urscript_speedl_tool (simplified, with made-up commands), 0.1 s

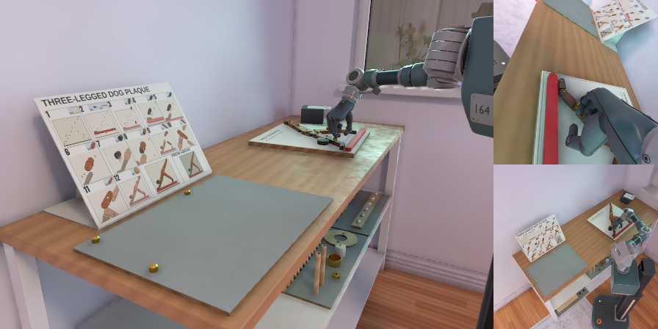R 357 327 1353, 10 99 7, -84 12 -53, 10, tips 17 28 107, 18 63 106, 6 43 74, -10 40 66, -21 39 59. Base. Camera 368, 0 31 95, 100 0 0

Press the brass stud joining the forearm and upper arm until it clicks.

speedl(in_tool([-0.003, -0.002, -0.006, 0.00, 0.00, 0.00]), a=5)
rq_move(219)
set_thumb([0.000, 0.000, 0.000])
set_index([0.000, 0.000, 0.000])
set_middle([0.000, 0.000, 0.000])
set_ring([0.000, 0.000, 0.000])
set_little([0.000, 0.000, 0.000])
set_base([0.000, 0.000, 0.00])
